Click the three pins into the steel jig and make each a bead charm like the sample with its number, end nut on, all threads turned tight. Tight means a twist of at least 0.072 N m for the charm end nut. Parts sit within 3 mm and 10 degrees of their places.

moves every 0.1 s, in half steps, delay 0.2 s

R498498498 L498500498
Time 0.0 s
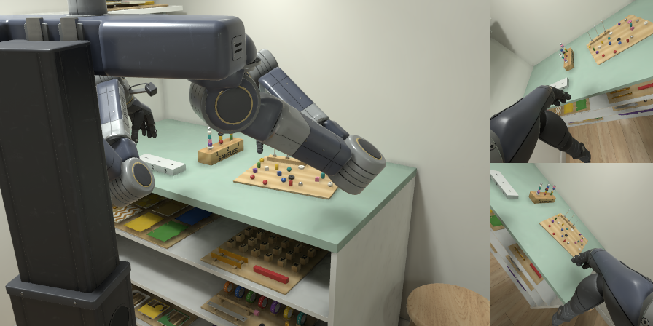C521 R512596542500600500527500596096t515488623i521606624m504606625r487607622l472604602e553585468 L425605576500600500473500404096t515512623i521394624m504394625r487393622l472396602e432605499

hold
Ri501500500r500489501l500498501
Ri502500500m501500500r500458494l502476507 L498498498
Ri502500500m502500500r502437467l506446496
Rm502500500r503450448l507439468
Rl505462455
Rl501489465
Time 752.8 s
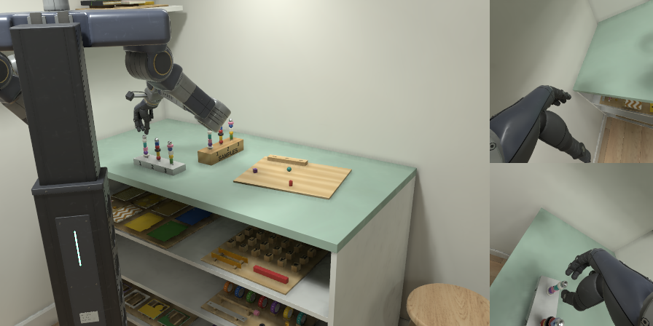C521 R397633695496600505436494577027t515526624i523568626m506568625r490540566l479539560e472599620 L319608662500600500518500402096t515512623i521394624m504394625r487393622l472396602e360608595

hold
hold
hold
R504514501t500501500i500499500m500499500
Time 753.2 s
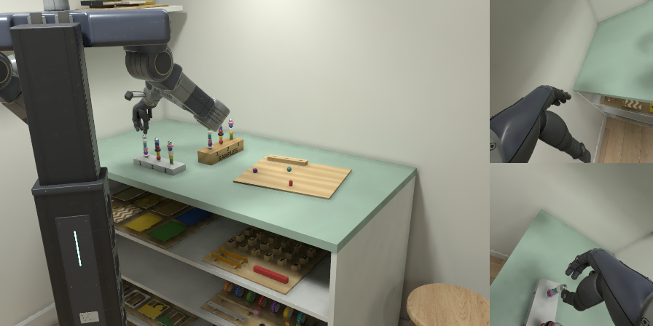C521 R396632696496600506436493577027t515526624i523568626m506568625r490540566l479539560e471598621 L319608662500600500518500402096t515512623i521394624m504394625r487393622l472396602e360608595

R507528505
R505532503
R502528500
R499516496
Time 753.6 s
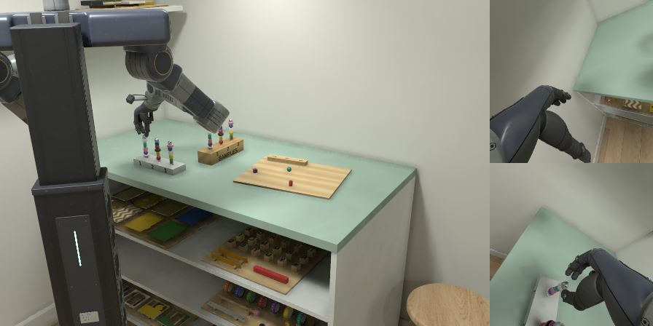C521 R397637697496600505436493577025t515527624i523567626m506567625r490540566l479539560e471600620 L319608662500600500518500402096t515512623i521394624m504394625r487393622l472396602e360608595

hold
hold
Rt500505500i500494500m500496500
Rm500495500
Rt500505500i500493500m500495500
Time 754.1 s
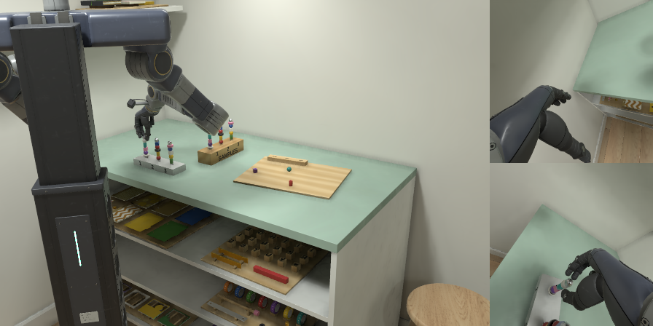C521 R398640697496600506436493577025t515527625i523567626m506567625r490540566l479539560e470601618 L319608662500600500518500402096t515512623i521394624m504394625r487393622l472396602e360608595

Rt500505500i500493500m500495500
Rt500505500i500493500m500495500
Rt500505500i500493499m500495500
Rt500501500i500497499m500499500
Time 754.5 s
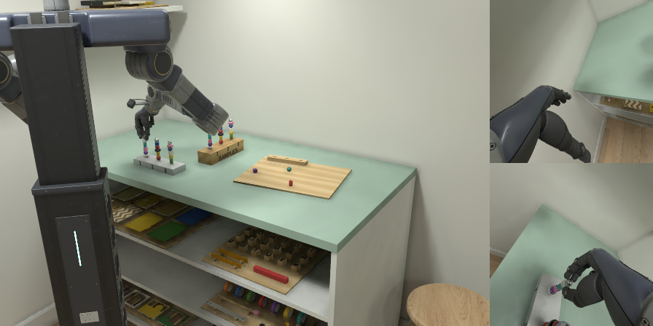C521 R398640697496600506436493577012t515533625i524559626m506561625r490540566l479539560e470601618 L319608662500600500518500402096t515512623i521394624m504394625r487393622l472396602e360608595

Rt501507498i499496499m500498499r500500499l500500499
Rt501513496i499494498m500496498r500500497l500500497
Rt502516494i498492497m500494497
Rr500500497l501500497
